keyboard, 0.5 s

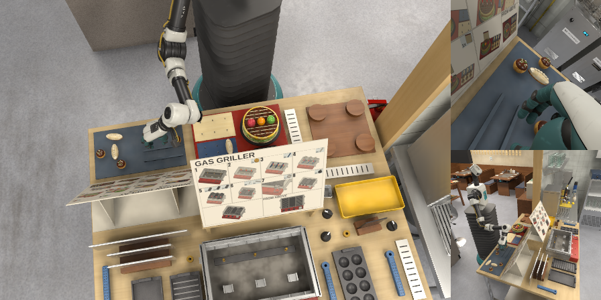R -300 1467 615, 1 100 1, -99 1 -17, 33, tips 15 23 124, 24 71 126, 7 71 125, -10 40 66, -22 39 60. Base. Camera 1538, -2 93 37, 100 2 0

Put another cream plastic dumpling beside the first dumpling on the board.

> a115 f1 x1
